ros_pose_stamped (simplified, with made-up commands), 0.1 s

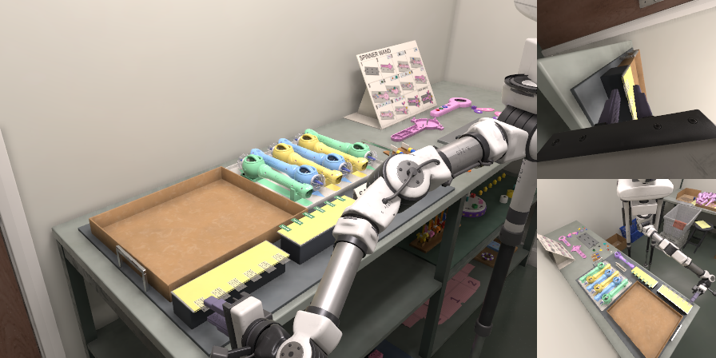R 886 294 71, 67 -71 -21, 15 -15 98, 24. Base. Camera 780 923 663, 1 -89 -46, -100 -1 0
pose: {position: {x: 0.8856, y: 0.2940, z: 0.0711}, orientation: {x: 0.724, y: 0.287, z: 0.230, w: 0.583}}
gripper: {position: 0.0244}
base: {forward: 0.0000, left: 0.0000, turn_left: 0.000}

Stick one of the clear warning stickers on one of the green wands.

pose: {position: {x: 0.8921, y: 0.2871, z: 0.0700}, orientation: {x: 0.712, y: 0.284, z: 0.238, w: 0.596}}
base: {forward: 0.0001, left: 0.0001, turn_left: 0.000}
